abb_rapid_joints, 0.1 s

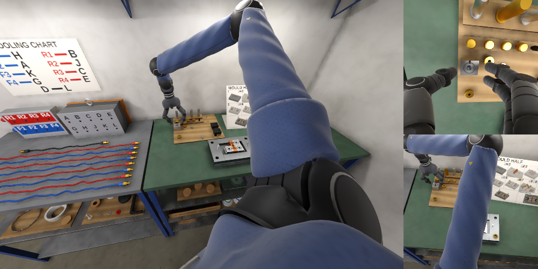R joints -56 138 39 93 -68 22 -104, 794 -467 81, -6 -8 -99, -53 -84 10, 53, tips 0 -39 176, 15 37 178, -15 38 178. Torso joints 664. Base. Head -44 40. Camera 118 -65 609, 55 -52 -65, -69 -72 0
MoveAbsJ [-56.0,137.7,38.5,93.3,-68.1,21.7,-104.4], vmax, fine, tool0;
g_MoveTo 53.4;
Set_thumb [0.0,-38.6,176.3];
Set_index [15.2,37.1,178.1];
Set_middle [-15.2,37.5,178.1];
Set_torso [664.0];
Set_base [0.0,0.0,0.0];
Set_head [-43.6,40.1];

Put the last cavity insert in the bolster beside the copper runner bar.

MoveAbsJ [-55.9,137.3,38.6,93.9,-67.5,20.9,-104.2], vmax, fine, tool0;
Set_thumb [0.0,-37.9,176.3];
Set_index [15.2,36.4,178.1];
Set_base [0.0,0.1,0.0];
Set_head [-43.5,40.1];
